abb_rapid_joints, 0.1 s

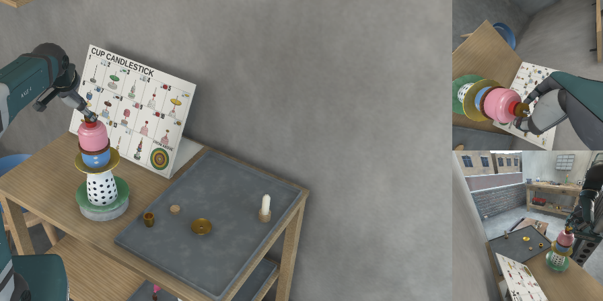R joints -76 -2 103 45 -55, 194 468 320, 51 3 -86, -46 85 -24, 16, tips 15 25 124, 15 69 126, 7 43 74. Torso joints 501. Base. Camera 422 -650 1121, 8 76 -64, 100 -9 3
MoveAbsJ [-76.2,-1.6,102.7,45.2,-54.7], vmax, fine, tool0;
g_MoveTo 15.8;
Set_thumb [15.2,25.1,124.3];
Set_index [15.2,68.6,125.9];
Set_middle [6.7,43.2,74.2];
Set_torso [501.1];
Set_base [0.0,0.0,0.0];

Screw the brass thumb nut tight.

MoveAbsJ [-76.5,-2.6,104.2,43.2,-57.1], vmax, fine, tool0;
g_MoveTo 0.0;
Set_thumb [15.7,31.0,122.7];
Set_index [15.8,60.7,123.3];
Set_middle [6.7,43.2,72.2];
Set_base [0.1,0.0,0.0];
